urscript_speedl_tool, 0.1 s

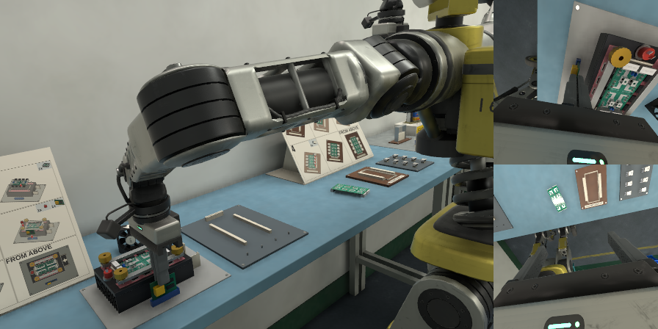R 393 66 1056, 0 100 0, 75 0 66, 110. L -184 374 584, 0 100 0, -65 0 76, 1. Base. Camera 428, -2 28 96, 100 7 0

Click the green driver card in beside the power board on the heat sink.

speedl(in_tool([0.000, 0.000, 0.000, 0.00, 0.00, 0.00]), a=5) # right
rq_move(0) # right
speedl(in_tool([0.004, 0.003, -0.025, 0.00, 0.00, 0.00]), a=5) # left
rq_move(255) # left
set_base([0.000, 0.000, 0.00])
